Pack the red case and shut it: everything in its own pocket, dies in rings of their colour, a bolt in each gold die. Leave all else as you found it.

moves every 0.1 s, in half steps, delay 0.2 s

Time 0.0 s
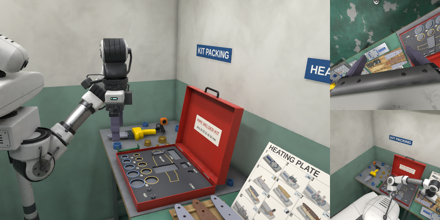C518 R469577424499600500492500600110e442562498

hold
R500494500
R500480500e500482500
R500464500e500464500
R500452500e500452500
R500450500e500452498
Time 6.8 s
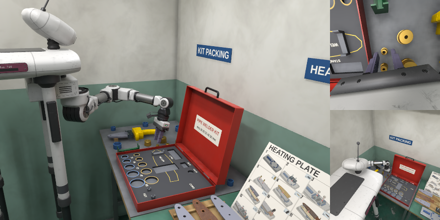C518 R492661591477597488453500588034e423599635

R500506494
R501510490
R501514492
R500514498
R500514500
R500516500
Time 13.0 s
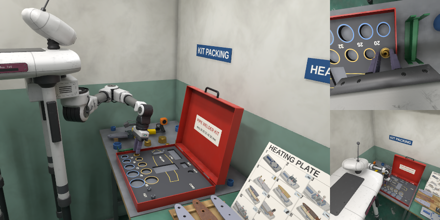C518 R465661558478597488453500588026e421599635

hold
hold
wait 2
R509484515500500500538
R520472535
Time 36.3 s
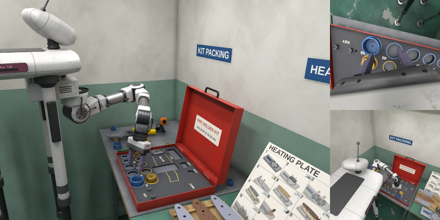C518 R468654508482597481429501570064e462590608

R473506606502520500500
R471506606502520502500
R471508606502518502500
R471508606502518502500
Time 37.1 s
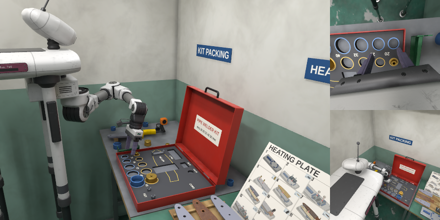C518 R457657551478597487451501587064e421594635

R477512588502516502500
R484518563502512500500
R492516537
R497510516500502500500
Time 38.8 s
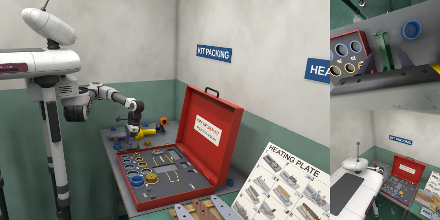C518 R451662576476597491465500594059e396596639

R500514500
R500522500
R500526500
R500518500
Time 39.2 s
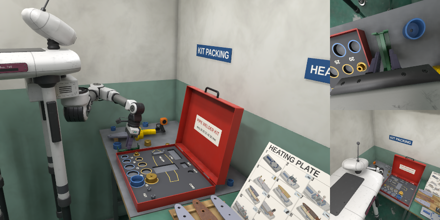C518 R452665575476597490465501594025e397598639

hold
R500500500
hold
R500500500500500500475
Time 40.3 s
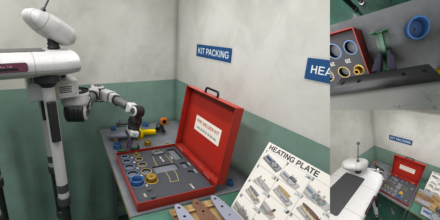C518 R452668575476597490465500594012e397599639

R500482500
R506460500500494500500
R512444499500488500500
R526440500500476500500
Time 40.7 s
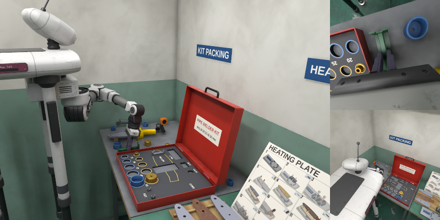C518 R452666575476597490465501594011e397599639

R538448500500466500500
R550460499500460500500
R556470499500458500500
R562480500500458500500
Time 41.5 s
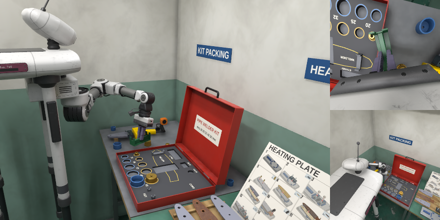C518 R471651575482596480425500566011e405590638

R566502500500460500500
R566502498500460500500
R566502496500460498500
R566500492500460498500
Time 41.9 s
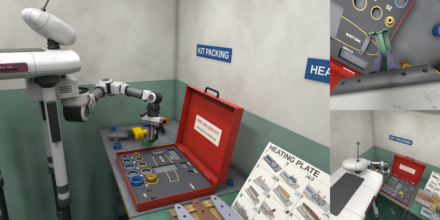C518 R484651575489597476409499541011e413590637

R565500488500460498500
R565502484500458498500
R563502480500458498500
R561500474500460498500
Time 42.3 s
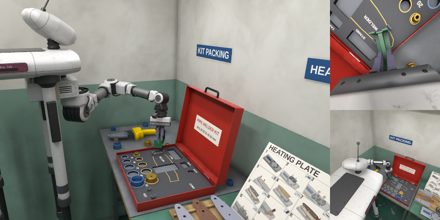C518 R498652572496597474401500513011e421589634

R556502468500460498500
R552508465500460500500
R548514465498462500500
R536522474498472498500
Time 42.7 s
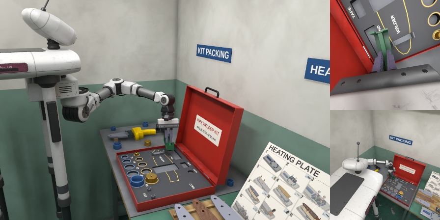C518 R510653567504597475401500483011e430588631

R521528485500482498500
R510520493
R504506498500496500500
hold
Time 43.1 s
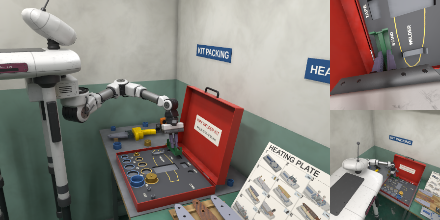C518 R517658562509597476406500465011e437588627

hold
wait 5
R500504498498500498500
R500508494
R498510496
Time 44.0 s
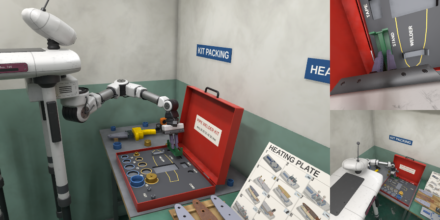C518 R517658562509597476407500464011e438589627

R500510498500502500500
R500514500
R500516500
R500518500
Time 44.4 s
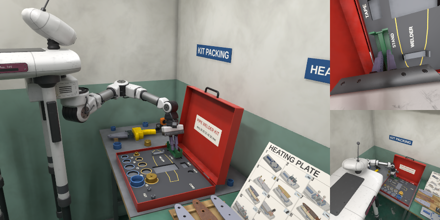C518 R517660561510596475406500465011e438590627

R500518500
R500512500
hold
hold
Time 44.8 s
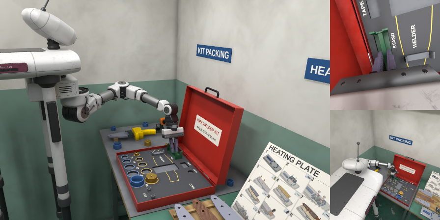C518 R517664561510596474406500465011e438592627

R500500500498500500540
R500500500498500500540
R500500500500500500540
R500502500500500498540
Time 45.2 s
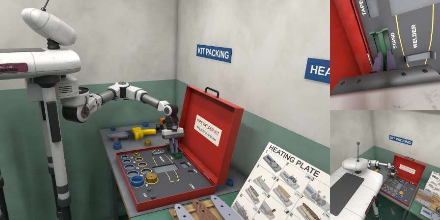C518 R517664561509596474406500465011e438592627

R500500500500500498533
hold
hold
hold
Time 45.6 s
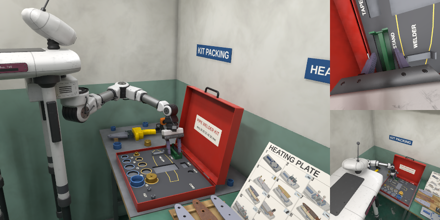C518 R517665561510596474406500465053e438593628

R500492500
R500478500
R494464506
R483456515
R464458534
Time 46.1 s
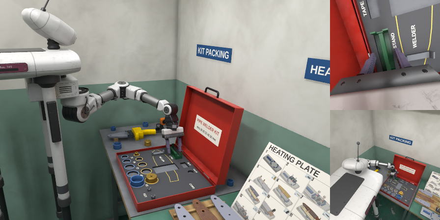C518 R517663561510596474406500465054e438591628

R444470560500500502500
R427486577
R419500583
R417508583
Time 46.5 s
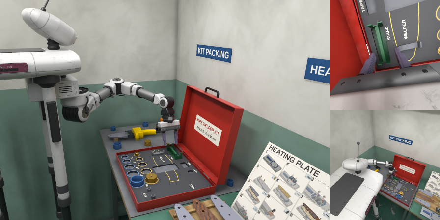C518 R510655568510596475406500465054e428587631

R417512583502500502500
R417514583
R419514583
R430518572
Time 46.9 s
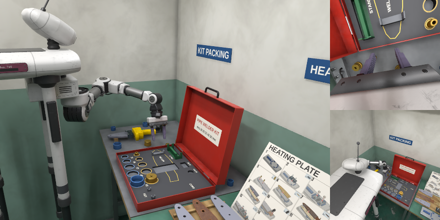C518 R493655585510596475406500465054e406588637

R449522553
R470520530502500502500
R487510513
hold
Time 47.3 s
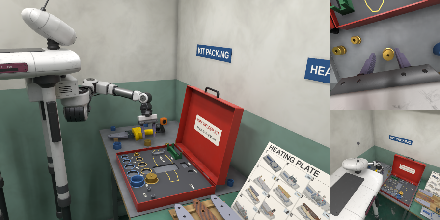C518 R480659600510596475406500465054e387590638

hold
hold
hold
R500516500
R502530500
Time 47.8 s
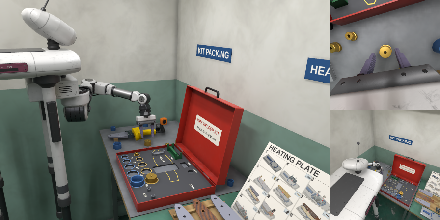C518 R478660602509597476406500465054e386590638

R502534500
R500526500
R500522500
R500520500
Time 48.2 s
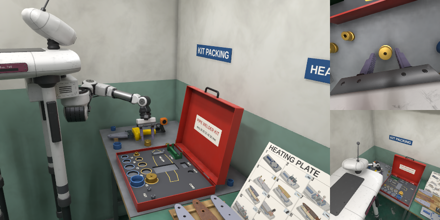C518 R478665602509597476406500465054e386593638

R500512500
hold
hold
R500500500500500500460
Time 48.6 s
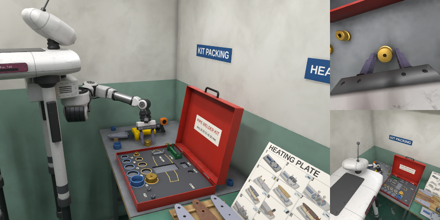C518 R478669602509597476406500465054e387594639

R500500500500500500460
R500500500500500500460
hold
R500502500500500500460
hold
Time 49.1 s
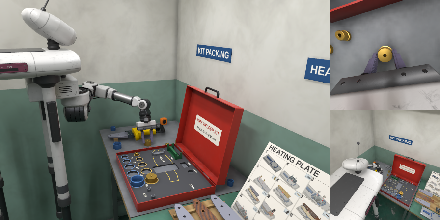C518 R478669602509597476406500465040e387594639

R500500500
R500494500
R500482498
R499460490
R501442478
R503438452
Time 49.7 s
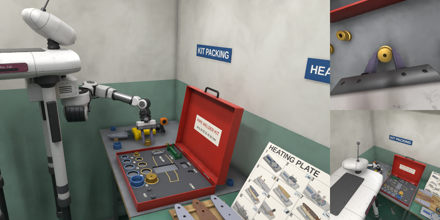C518 R478667602509597476406500465039e386594638

R505444426
R506462403
R507476393498500500500
R507490387
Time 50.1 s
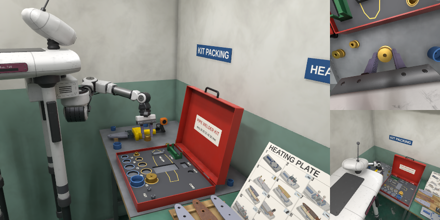C518 R478656593509597476406500465039e389587638

R507496387e574478493
R507502387e583478489
R507504387
R507506387
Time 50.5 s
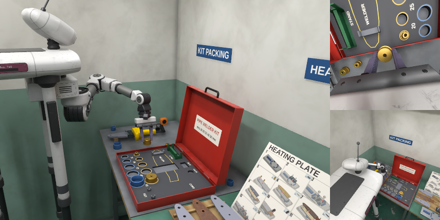C518 R479653570509597476407500465039e402582637

R507506387
R505506387
R505506387498500498500
R505506389
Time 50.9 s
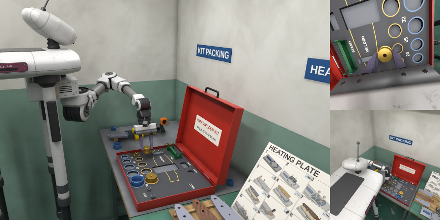C518 R480654547509597476407500464039e422578632

R506508395
R505514418
R503518446
R502512474
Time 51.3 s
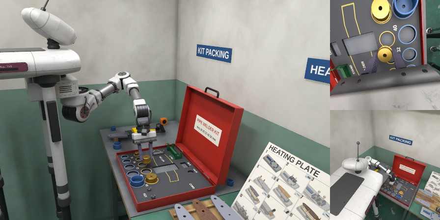C518 R481655524509597476407500464039e444577620

R501504492
hold
hold
hold
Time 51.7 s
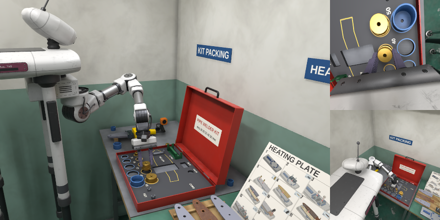C518 R481658517509597476407500464039e452578615

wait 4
R498510500
R498520500
R500522500
R500520500
R500520500
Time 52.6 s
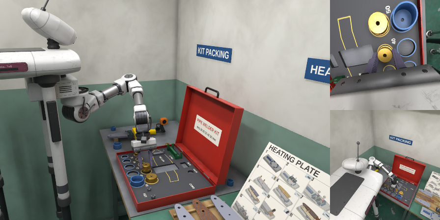C518 R481661517509597476407500464039e452579615

R500518500
R500512502
hold
hold
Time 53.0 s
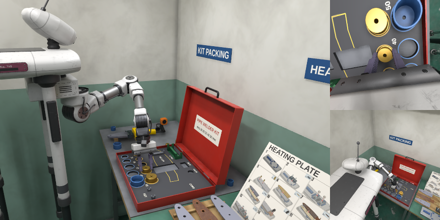C518 R481665517509597476407500464039e453581615

R500502502500500500524
hold
hold
hold
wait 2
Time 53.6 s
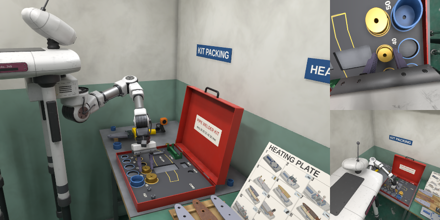C518 R481665517509596475407500464052e453582615

R500490500
R500470498
R497456508500504500500
R490456525500510500500
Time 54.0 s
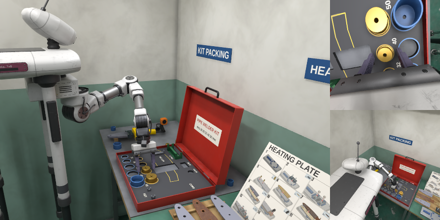C518 R481664517509596475407500464063e453581615

R479468551500516500500
R469480578498524500500
R462492595498530500500
R458500601498532500500
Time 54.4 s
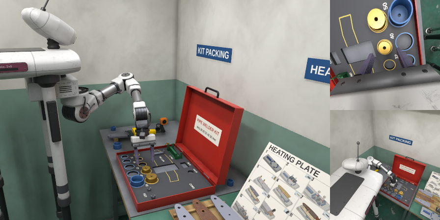C518 R479656522508596475404500470063e445577620

R456504601498534500500
R450504601498534502500
R446504600498532502500
R442504596498532502500
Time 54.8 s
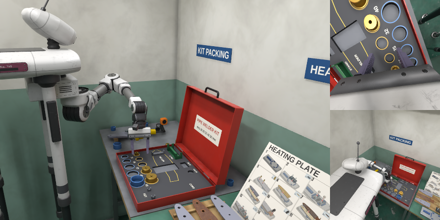C518 R471655542503596471400501492063e420582633

R436506592498534502500
R429506591498534502500
R425504587498534502500
R421504583498532502500
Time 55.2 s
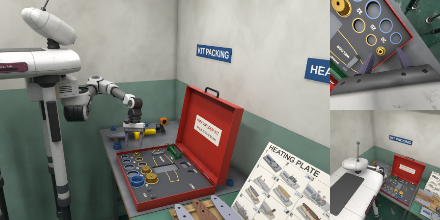C518 R460656562496595469401500516063e394587638

R419504579498532504500
R419506577498532504500
R432512566500528502500
R449518549500520502500
